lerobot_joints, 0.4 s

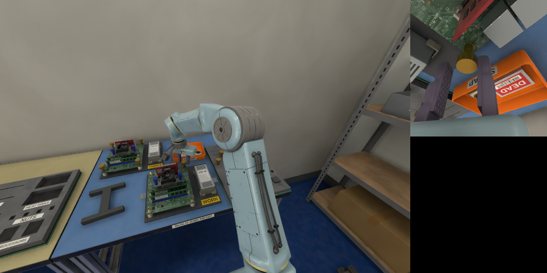R joints 3 31 25 89 -35 75 37, 582 121 52, 0 0 -100, 54 84 0, 32. Torso joints 386. Camera 26 160 526, 81 -23 -53, -28 -96 0
{"j1.pos": 3.3, "j2.pos": 31.2, "j3.pos": 24.7, "j4.pos": 88.7, "j5.pos": -35.0, "j6.pos": 74.6, "j7.pos": 36.8, "grip.pos": 44, "t1.pos": 385.6}

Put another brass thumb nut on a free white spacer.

{"j1.pos": 8.2, "j2.pos": 29.3, "j3.pos": 27.7, "j4.pos": 85.9, "j5.pos": -37.5, "j6.pos": 80.8, "j7.pos": 15.1, "grip.pos": 44, "t1.pos": 385.6}
